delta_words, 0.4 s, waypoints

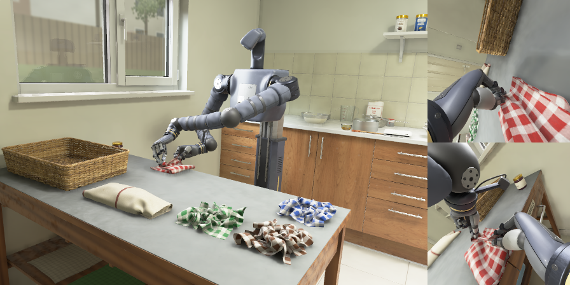R -167 419 1596, -34 29 -89, -94 -2 35, 0, tips 15 37 127, 24 47 125, 6 48 125, -10 43 56, -22 42 51. L -234 417 1487, 19 85 -49, 83 13 55, 0, tips 15 -38 125, 25 -49 125, 7 -52 127, -10 -43 56, -22 -42 51. Base. Camera 463, 1 21 98, 100 -4 0

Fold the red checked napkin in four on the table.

R left 11 down 14 away 10 tipright 1t505548475i492482490m498481488r499500500l501499500 L left 11 down 13 away 6 tipnear 2 tipright 1t505458476i492518490m497522486r500500500l500500500 B500500500
